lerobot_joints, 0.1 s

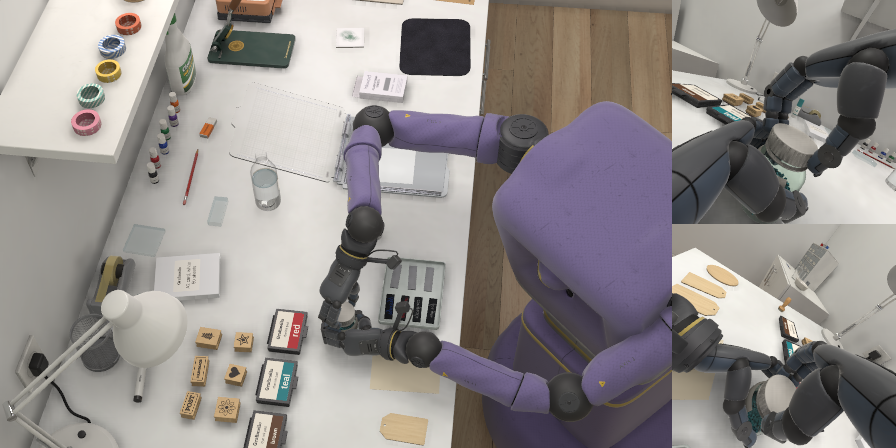R joints 108 53 -84 108 66 -68 45, 634 -231 86, 1 1 -100, 97 24 1, 42, tips 16 11 106, 26 69 106, 7 69 106. L joints 75 -8 -67 63 42 -23 80, 634 -243 38, -12 -91 -39, -99 15 -5, 45, tips 16 -9 105, 26 -69 107, 7 -69 107. Torso joints 133. Camera 1205 649 1729, -33 -51 -79, -80 59 -5
{"right_j1.pos": 107.7, "right_j2.pos": 53.2, "right_j3.pos": -83.8, "right_j4.pos": 107.8, "right_j5.pos": 66.0, "right_j6.pos": -67.5, "right_j7.pos": 44.8, "right_grip.pos": 51, "right_thumb_x.pos": 16.5, "right_thumb_y.pos": 11.0, "right_thumb_z.pos": 105.6, "right_index_x.pos": 26.3, "right_index_y.pos": 68.7, "right_index_z.pos": 106.4, "right_middle_x.pos": 7.2, "right_middle_y.pos": 68.8, "right_middle_z.pos": 106.5, "left_j1.pos": 75.4, "left_j2.pos": -8.3, "left_j3.pos": -66.9, "left_j4.pos": 62.6, "left_j5.pos": 41.6, "left_j6.pos": -22.7, "left_j7.pos": 80.4, "left_grip.pos": 54, "left_thumb_x.pos": 16.4, "left_thumb_y.pos": -8.7, "left_thumb_z.pos": 105.3, "left_index_x.pos": 26.3, "left_index_y.pos": -69.2, "left_index_z.pos": 106.6, "left_middle_x.pos": 7.2, "left_middle_y.pos": -69.2, "left_middle_z.pos": 106.6, "t1.pos": 132.9}

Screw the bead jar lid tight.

{"right_j1.pos": 107.9, "right_j2.pos": 50.3, "right_j3.pos": -84.3, "right_j4.pos": 109.7, "right_j5.pos": 58.5, "right_j6.pos": -77.3, "right_j7.pos": 63.6, "right_grip.pos": 33, "right_thumb_x.pos": 19.1, "right_thumb_y.pos": 42.2, "right_thumb_z.pos": 97.5, "right_index_x.pos": 26.3, "right_index_y.pos": 47.9, "right_index_z.pos": 100.4, "right_middle_x.pos": 7.2, "right_middle_y.pos": 56.4, "right_middle_z.pos": 104.3, "left_j1.pos": 75.1, "left_j2.pos": -8.4, "left_j3.pos": -66.8, "left_j4.pos": 62.6, "left_j5.pos": 41.0, "left_j6.pos": -22.6, "left_j7.pos": 80.4, "left_grip.pos": 35, "left_thumb_x.pos": 12.0, "left_thumb_y.pos": -37.9, "left_thumb_z.pos": 100.1, "left_index_x.pos": 26.3, "left_index_y.pos": -44.8, "left_index_z.pos": 98.2, "left_middle_x.pos": 8.2, "left_middle_y.pos": -55.4, "left_middle_z.pos": 103.7, "t1.pos": 132.7}
